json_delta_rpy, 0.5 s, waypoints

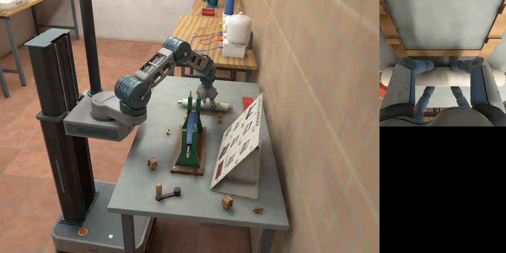R 477 401 795, 0 36 -93, -72 65 25, 63, tips 0 -41 157, 41 0 157, 0 42 157, -42 0 157. Base. Camera 571 -1192 1693, -9 83 -55, 99 15 5

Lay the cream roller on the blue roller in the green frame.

{"arm": {"position": {"x": -0.3, "y": -3.6, "z": 30.8}, "rotation": {"roll": -0.2, "pitch": 0.1, "yaw": -1.0}, "grip": 0.27, "thumb": {"thumb_x": 0.0, "thumb_y": 31.0, "thumb_z": -14.0}, "index": {"index_x": -45.0, "index_y": 0.0, "index_z": -24.0}, "middle": {"middle_x": 0.0, "middle_y": -46.0, "middle_z": -24.0}, "ring": {"ring_x": 46.0, "ring_y": 0.0, "ring_z": -24.0}}}
